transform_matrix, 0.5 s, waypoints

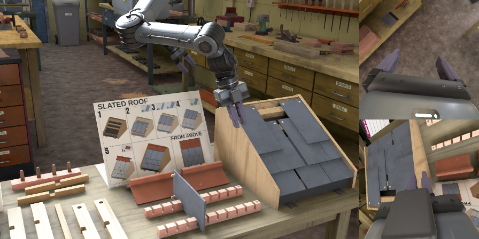R 71 -728 226, 27 -19 -95, -95 11 -29, 16. L 428 382 140, 55 -38 -74, -75 -61 -25, 94. Base. Camera -598 -1732 671, 39 85 -35, 91 -41 1
right matrix: -0.156 -0.951 0.266 0.071 -0.977 0.108 -0.187 -0.728 0.149 -0.289 -0.946 0.226; gripper: 0.016
left matrix: 0.357 -0.755 0.550 0.428 -0.699 -0.607 -0.378 0.382 0.619 -0.250 -0.744 0.140; gripper: 0.094
base: 0.000 0.000 0.000

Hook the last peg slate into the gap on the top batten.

right matrix: -0.020 -0.998 0.054 -0.116 -0.907 -0.004 -0.420 -0.779 0.420 -0.057 -0.906 0.188
left matrix: 0.358 -0.754 0.550 0.428 -0.699 -0.607 -0.378 0.382 0.619 -0.250 -0.745 0.140
